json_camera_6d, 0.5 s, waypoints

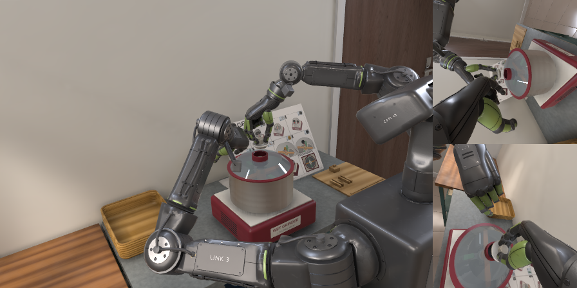R 138 -16 1099, 13 92 38, -99 8 13, 13, tips 15 31 125, 24 58 125, 6 61 125, -10 43 56, -22 42 51. L 30 33 1020, -31 46 84, -84 28 -46, 41, tips 15 -9 124, 15 -85 125, 6 -43 74, -10 -41 65, -21 -39 60. Base. Camera 748, -8 -91 -40
{"right": {"position": [0.138, -0.016, 1.099], "rotation": [-0.091, 0.392, -0.916, -0.988, 0.082, 0.133], "gripper": 0.013, "thumb": [0.015, 0.031, 0.125], "index": [0.024, 0.058, 0.125], "middle": [0.006, 0.061, 0.125], "ring": [-0.010, 0.043, 0.056], "little": [-0.022, 0.042, 0.051]}, "left": {"position": [0.030, 0.033, 1.020], "rotation": [0.442, 0.846, -0.299, -0.843, 0.278, -0.460], "gripper": 0.041, "thumb": [0.015, -0.009, 0.124], "index": [0.015, -0.085, 0.125], "middle": [0.006, -0.043, 0.074], "ring": [-0.010, -0.041, 0.065], "little": [-0.021, -0.039, 0.060]}, "base": [0.000, 0.000, 0.000]}

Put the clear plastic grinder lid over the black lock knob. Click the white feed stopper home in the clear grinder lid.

{"right": {"position": [0.132, -0.007, 1.099], "rotation": [-0.090, 0.391, -0.916, -0.988, 0.079, 0.131], "gripper": 0.000, "thumb": [0.015, 0.044, 0.121], "index": [0.023, 0.052, 0.124], "middle": [0.006, 0.054, 0.123], "ring": [-0.010, 0.043, 0.056], "little": [-0.021, 0.041, 0.052]}, "left": {"position": [0.004, 0.049, 1.003], "rotation": [0.425, 0.846, -0.323, -0.859, 0.265, -0.438], "gripper": 0.040, "thumb": [0.015, -0.008, 0.124], "index": [0.015, -0.085, 0.125], "middle": [0.006, -0.043, 0.074], "ring": [-0.010, -0.041, 0.065], "little": [-0.021, -0.039, 0.059]}, "base": [0.000, 0.000, 0.000]}
